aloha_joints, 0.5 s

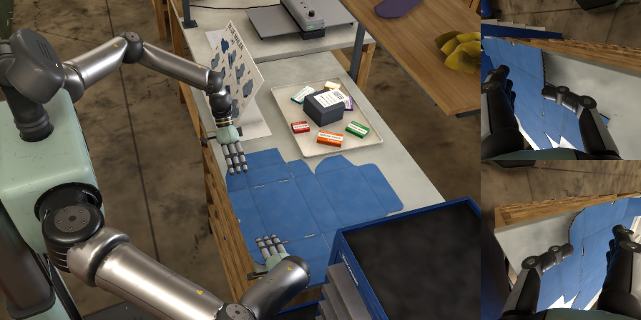R joints 83 58 -114 95 -34 20 47, 525 -220 29, 8 60 -80, 11 79 60, 57, tips 0 10 135, 23 84 142, 0 84 142, -23 84 142. L joints 83 44 -111 76 -44 34 33, 573 189 33, -7 -61 -79, 9 79 -61, 48, tips 0 -18 128, 23 -84 142, 0 -84 142, -23 -84 142. Torso joints 807. Base. Camera 157 -858 1225, 27 64 -72, 92 -40 -1
[1.443, 0.765, -1.939, 1.327, -0.764, 0.592, 0.576, 0.38, 0.000, -0.018, 0.128, 0.023, -0.084, 0.142, 0.000, -0.084, 0.142, -0.023, -0.084, 0.142, 1.455, 1.016, -1.991, 1.665, -0.601, 0.352, 0.824, 0.45, 0.000, 0.010, 0.135, 0.023, 0.084, 0.142, 0.000, 0.084, 0.142, -0.023, 0.084, 0.142, 0.807, 0.000, 0.000, 0.000]

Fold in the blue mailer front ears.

[1.438, 0.755, -1.938, 1.332, -0.761, 0.580, 0.583, 0.51, 0.000, -0.001, 0.131, 0.023, -0.084, 0.142, 0.000, -0.084, 0.142, -0.023, -0.084, 0.142, 1.448, 1.000, -1.988, 1.668, -0.591, 0.346, 0.831, 0.55, 0.000, -0.003, 0.138, 0.023, 0.085, 0.142, 0.000, 0.085, 0.142, -0.023, 0.085, 0.142, 0.807, 0.000, 0.000, 0.000]
